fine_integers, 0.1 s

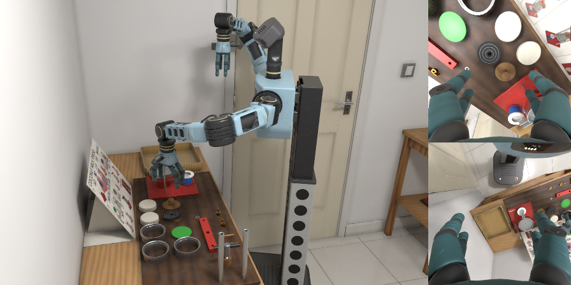R 281 -130 526, 0 0 -100, 0 100 0, 112, tips 19 -66 131, 19 66 131, -19 66 131, -19 -66 131. L 451 284 164, 0 0 -100, 91 -41 0, 94, tips 19 55 131, 19 -55 131, -19 -55 131, -19 55 131. Base. Camera 87 1698 967, 11 -91 -40, -99 -13 1
28081,-13045,52586,-2,-31395,-8,11170,1858,-6585,13116,1857,6570,13121,-1857,6570,13121,-1857,-6569,13122,45073,28442,16384,-26398,-17015,68,9375,1854,5542,13119,1857,-5453,13136,-1857,-5542,13119,-1857,5497,13116,0,0,0

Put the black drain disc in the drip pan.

28068,-13052,52592,-5,-31390,0,11170,1858,-6583,13116,1857,6567,13123,-1857,6567,13123,-1857,-6567,13123,43929,31064,9814,-26396,-17025,11,9406,1854,5601,13105,1857,-5460,13129,-1857,-5549,13112,-1857,5455,13095,2,-1,0
